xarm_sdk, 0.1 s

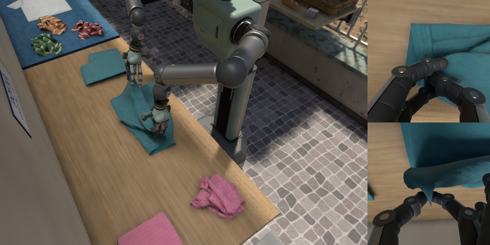R 519 -176 1005, 37 0 -93, 0 100 0, 1, tips 0 -11 145, 23 81 144, 0 8 146, -23 78 145. L 561 185 943, 18 0 -98, -1 -100 0, 0, tips 0 6 141, 23 16 138, 0 -9 149, -23 15 139. Base. Camera 871 877 1898, -35 -53 -77, -83 56 -1
right.set_servo_cartesian([519.3, -176.2, 1005.4, 179.9, 22.0, 179.9])
right.set_gripper_position(7)
right.move_thumb(0.0, -10.5, 144.6)
right.move_index(23.0, 81.0, 144.2)
right.move_middle(0.0, 8.2, 146.2)
right.move_ring(-23.0, 77.5, 145.0)
left.set_servo_cartesian([560.8, 184.8, 943.5, -179.8, -10.4, -0.4])
left.set_gripper_position(0)
left.move_thumb(0.0, 6.4, 140.5)
left.move_index(23.0, 15.5, 138.5)
left.move_middle(0.0, -9.3, 148.8)
left.move_ring(-23.0, 14.6, 138.8)
base.move(0.0, 0.0, 0.0)

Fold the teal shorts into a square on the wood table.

right.set_servo_cartesian([479.9, -174.7, 980.1, 179.9, 21.8, 179.9])
right.set_gripper_position(0)
right.move_thumb(0.0, 21.4, 124.3)
right.move_index(23.0, 80.7, 144.4)
right.move_middle(0.0, -36.1, 111.6)
right.move_ring(-23.0, 77.1, 144.6)
left.set_servo_cartesian([547.8, 185.1, 931.2, -179.9, -12.3, -0.4])
left.move_thumb(0.0, -11.5, 128.0)
left.move_index(23.0, 15.5, 137.8)
left.move_middle(0.0, 15.9, 136.5)
left.move_ring(-23.0, 15.6, 138.1)
base.move(-0.1, 0.0, 0.0)
